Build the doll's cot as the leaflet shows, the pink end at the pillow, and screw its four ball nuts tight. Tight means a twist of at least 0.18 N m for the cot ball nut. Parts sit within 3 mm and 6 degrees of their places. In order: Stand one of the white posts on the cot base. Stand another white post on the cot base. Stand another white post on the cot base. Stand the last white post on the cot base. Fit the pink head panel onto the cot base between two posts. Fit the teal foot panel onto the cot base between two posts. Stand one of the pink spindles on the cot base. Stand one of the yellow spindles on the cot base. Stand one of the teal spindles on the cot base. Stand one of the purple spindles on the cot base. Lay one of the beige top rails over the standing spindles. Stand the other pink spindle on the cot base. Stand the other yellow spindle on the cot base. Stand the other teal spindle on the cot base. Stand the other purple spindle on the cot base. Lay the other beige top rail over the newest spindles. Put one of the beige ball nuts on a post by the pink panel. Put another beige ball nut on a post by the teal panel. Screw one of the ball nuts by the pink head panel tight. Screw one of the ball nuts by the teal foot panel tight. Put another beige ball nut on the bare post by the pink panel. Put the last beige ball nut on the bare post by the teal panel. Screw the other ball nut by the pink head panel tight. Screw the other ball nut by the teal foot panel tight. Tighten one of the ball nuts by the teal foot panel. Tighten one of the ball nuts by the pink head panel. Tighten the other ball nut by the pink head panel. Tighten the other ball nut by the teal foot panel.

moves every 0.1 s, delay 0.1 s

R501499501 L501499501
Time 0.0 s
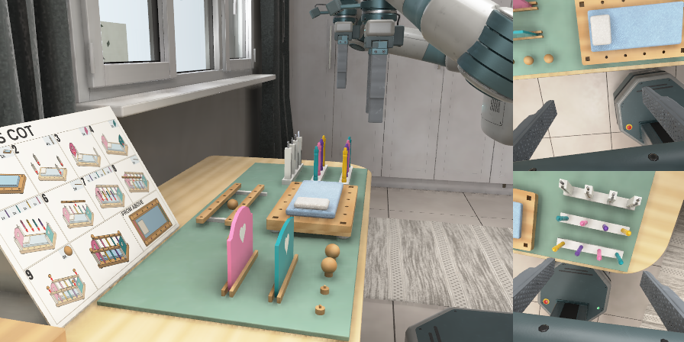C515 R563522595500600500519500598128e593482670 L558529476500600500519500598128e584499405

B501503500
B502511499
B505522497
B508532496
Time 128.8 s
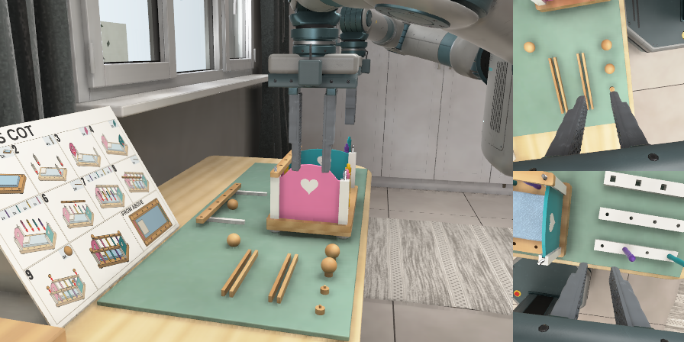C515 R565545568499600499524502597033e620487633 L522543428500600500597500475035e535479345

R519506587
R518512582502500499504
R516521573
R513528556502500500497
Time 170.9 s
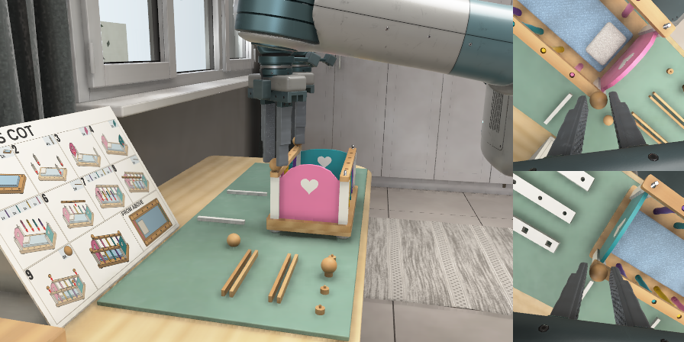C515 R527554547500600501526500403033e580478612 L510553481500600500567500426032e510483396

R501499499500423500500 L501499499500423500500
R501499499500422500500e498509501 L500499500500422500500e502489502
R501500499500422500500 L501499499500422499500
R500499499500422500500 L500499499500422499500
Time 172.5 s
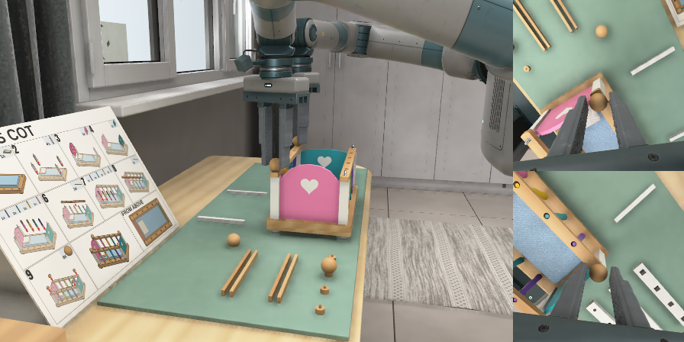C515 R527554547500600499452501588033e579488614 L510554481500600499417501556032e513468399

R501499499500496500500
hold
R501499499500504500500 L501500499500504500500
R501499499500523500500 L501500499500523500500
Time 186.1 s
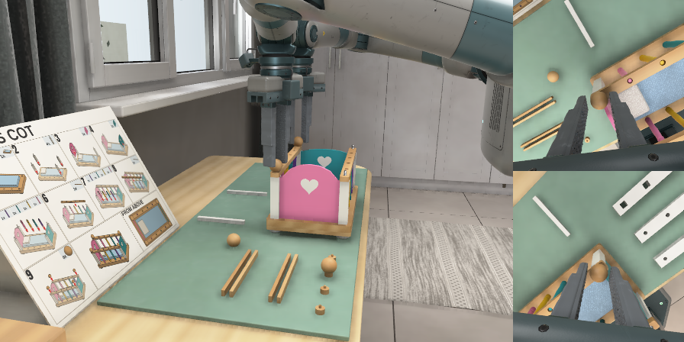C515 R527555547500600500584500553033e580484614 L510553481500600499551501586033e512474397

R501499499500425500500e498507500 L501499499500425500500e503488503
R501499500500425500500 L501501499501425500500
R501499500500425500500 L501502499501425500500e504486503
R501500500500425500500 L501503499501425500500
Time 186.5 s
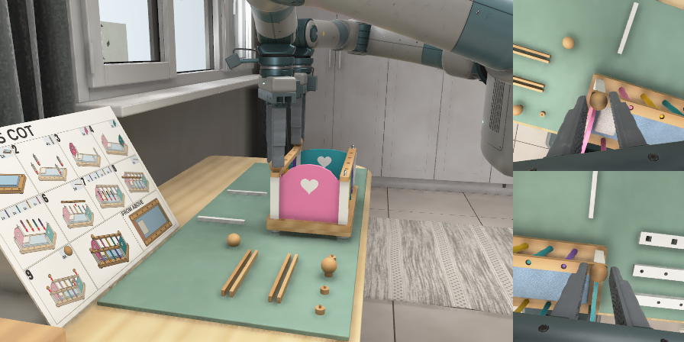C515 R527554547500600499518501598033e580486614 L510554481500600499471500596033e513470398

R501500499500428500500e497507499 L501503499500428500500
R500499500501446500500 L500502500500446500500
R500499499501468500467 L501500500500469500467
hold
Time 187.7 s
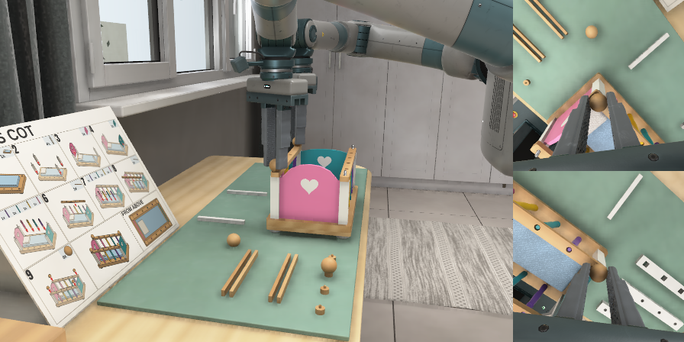C515 R527555547500600500485500599025e579487614 L510555481500600500442500581025e514467399

R501499499500574501500e501494499 L501499499500574500500e495516499
R501499499499575500500 L501500499499574500500
R501499499499575500500 L501500499499575500500
R500499499500575500500e500493499 L501500499499575500500e496514500
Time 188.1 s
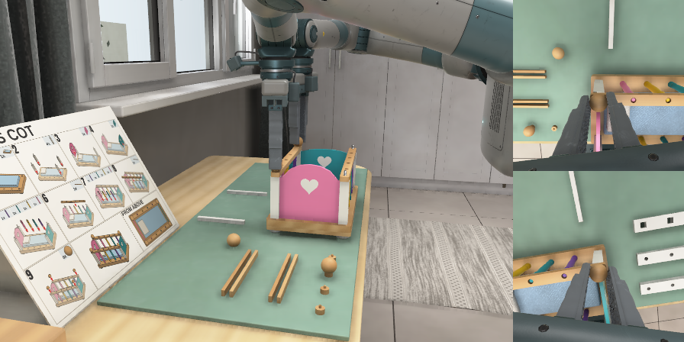C515 R527555547500600500562500578025e580485614 L510555481500600500519500598025e512472398

R500499499500575500500 L500500499499575500500
R500499499500575501500 L500500499500575500500
R501499499500575501500e500492499 L500500499500575500500e497514500
R501499500500575501500 L500500499500575501500
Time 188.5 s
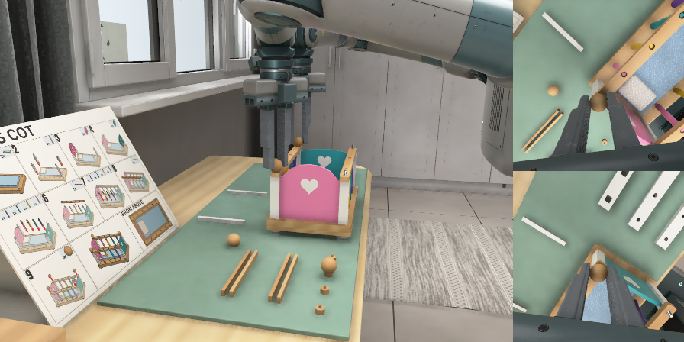C515 R527555547500600500600500507025e580483613 L510555481500600500586500552025e511476397

R500499500500575501500 L501500499500575501500
R500499500500575500500e500492498 L501500499500575501500e498510501
R500499499500575500500 L501499499500575501500
R500500499501575500500 L500499499500575501500
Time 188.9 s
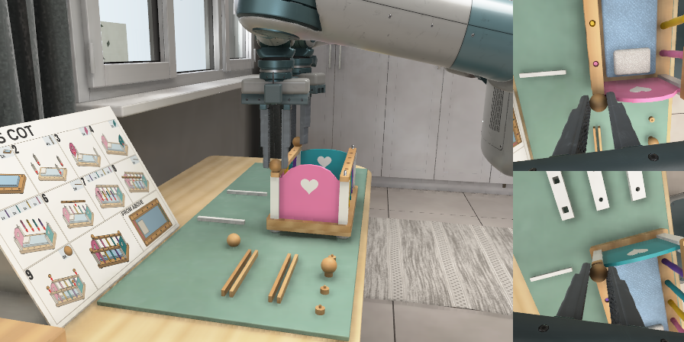C515 R527555547500600500572499431025e580481613 L510555481500600500596500472025e510480397

R501500499501575500500e499491497 L500499499500575501500e498510500
R501500500501575500500 L500499500500574500500
R501500500501574501500 L501499500500574500500
R501500500500574500500e500491497 L501499500501575500500e499509500
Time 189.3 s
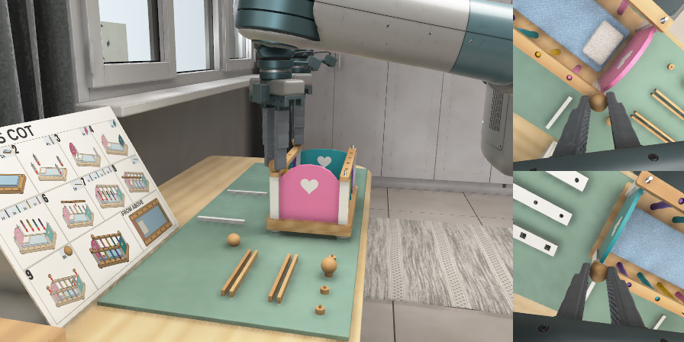C515 R527555547500600500498500400025e580477612 L510555481500600500544500410025e510483397

R501500500500575500500 L501499500501575500500
R501500500500575500500 L501500499501575500500
R501500499501575500500 L501500499500575500500
R501500499500575500500e499490496 L501500499500575500500e499509501
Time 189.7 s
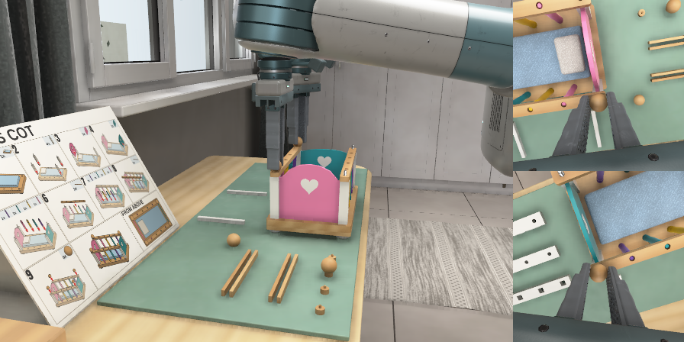C515 R527555547500600500425500434025e581474612 L510555481500600500464500407025e509486397

R501500499500575500500 L501500499500575500500
R501500499500575500500 L501500499500574500500
R501500499500560500500 L501499499500560500500
R501500499500538500500 L501499500500538500500
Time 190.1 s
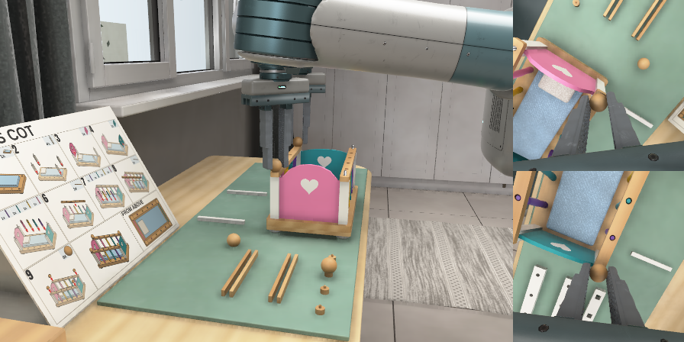C515 R527555547500600500401500510025e581471611 L510555481500600500407500463025e509489397

hold
L501499500500507500500
hold
hold
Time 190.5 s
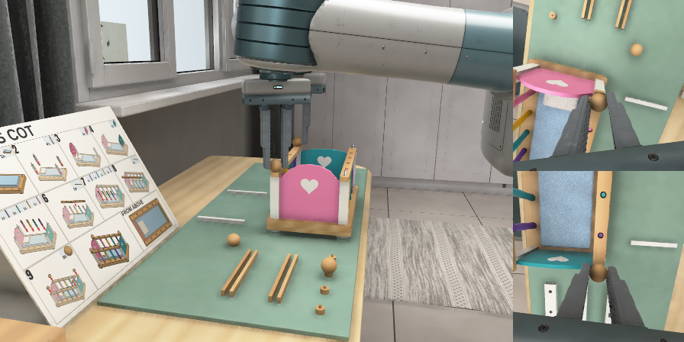C515 R527555547500600500406500533025e581470611 L510555481500600500401500486025e509490397

R501500500500500500514 L501499499500500500514
R501500500500500500506 L501499499500500500506
hold
hold
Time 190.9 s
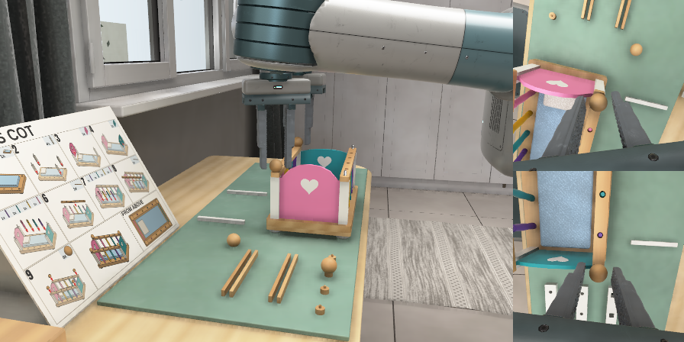C515 R527555547500600500406500533031e581470611 L510555481500600500401500486031e509490397

R501498499
R501498499500485500500 L500498500500485500500e500497501
R500498499500462500500 L500496500500463500500
R500499499500442500500e497508501 L501495500500442500500e501490500
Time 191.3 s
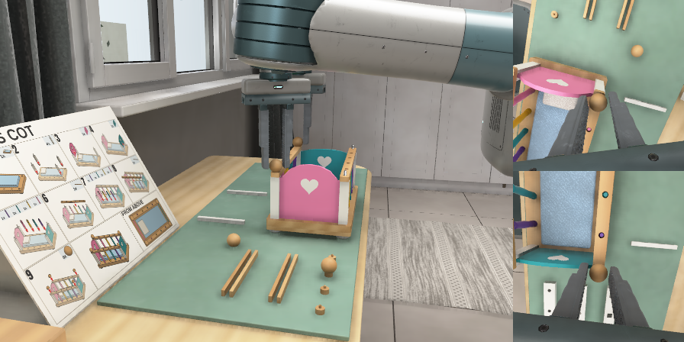C515 R527555547500600500403500526031e581470611 L510555481500600500402500478031e509490397

R500499499500431500505 L501495499500431500505e502488498
R501499500500426500500 L501496499500426500500
R501499500500424500496 L501497499500424500500
R501499500500424500500e498512503 L501498500500423500497
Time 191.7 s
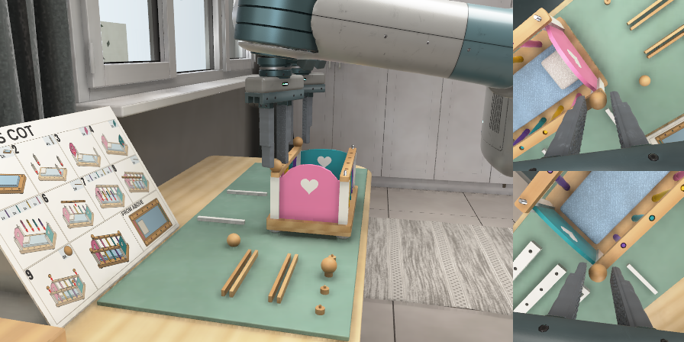C515 R527555547500600500412500453035e581473611 L510553481501600500443500418036e509486397

R501499499500424500500 L501499499500423500500
R501499499500424500500e498509501 L501499499500423500500e501490501
R501499499500424500500 L501499499500424500500
R501499500500424500500 L501499499500424500500
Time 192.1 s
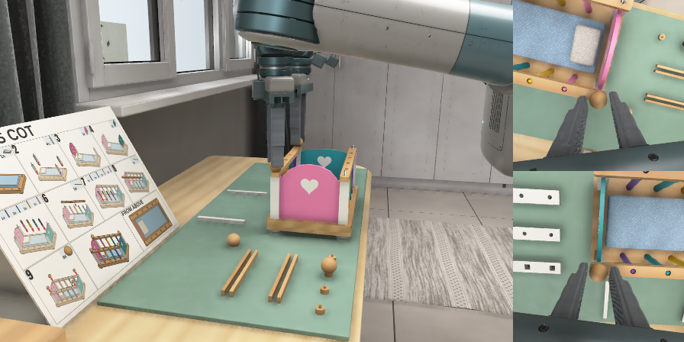C515 R527555547501600500476500403033e580476612 L510553481500600500524500403033e510484396

R501500500500424500500e498510502 L501499500500424500500e502490503
R501499499500424500500 L500499500500423500500
R501499499500423500500 L501499500500423500500
R501499499500423500500e499509501 L501500499500423500500e501490503
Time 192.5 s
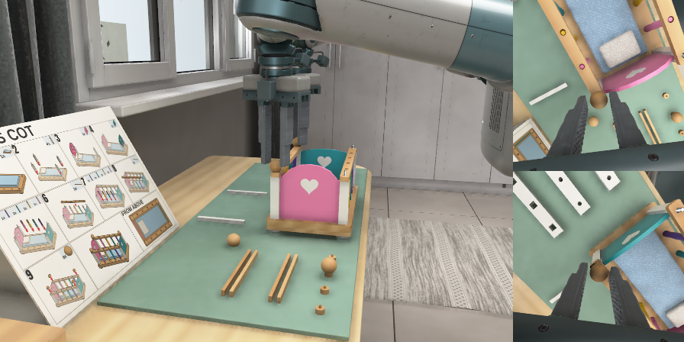C515 R527555547500600500557500418033e580479613 L510553481500600500589500454033e510480396

R501499500500424500500 L501500499500424500500
R500499499499424500500 L501499499500424500500e503486503
R501499499500424500500 L501499499500423499500
R501500499500424500500e498508500 L501499500500423499500
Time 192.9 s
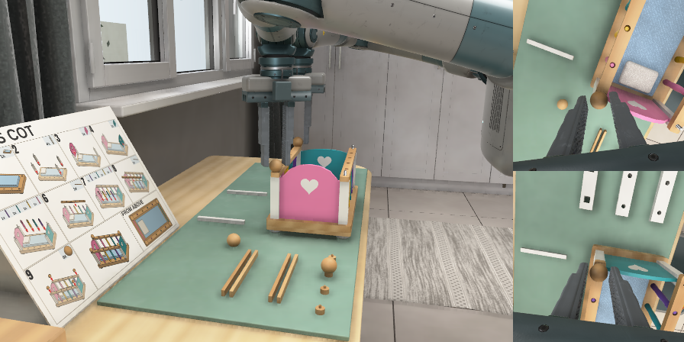C515 R527555547500600500599500488033e580482613 L510554481499600500593501536033e511476397

R501499499500424500500 L501501500500423499500
R501499499500424500500 L501502500500424500500e502490504
R501499500500424500500 L501503499500424500500
R501499500500438500500 L501503499500438500500
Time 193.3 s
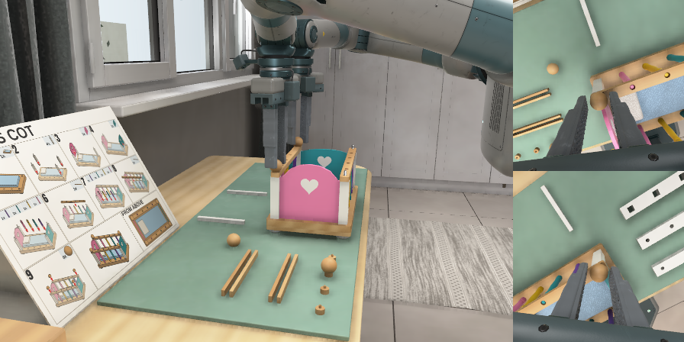C515 R527555547500600500575500566033e580484614 L510554481500600500535500594033e512472398

R501499500500461500467 L501502499500461500467e501495503
hold
hold
hold
